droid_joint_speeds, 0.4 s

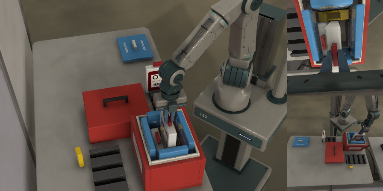R joints -19 4 -35 124 3 52 -68, 410 -93 305, 1 0 -100, -77 64 -1, 12. Torso joints 526. Base. Camera 1238 435 1391, -56 -44 -70, -61 79 -1

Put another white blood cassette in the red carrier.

[0.07, 0.30, 0.00, 0.20, 0.29, -0.43, -0.28, 1.00, 0.000, 0.000, 0.000, 0.000]
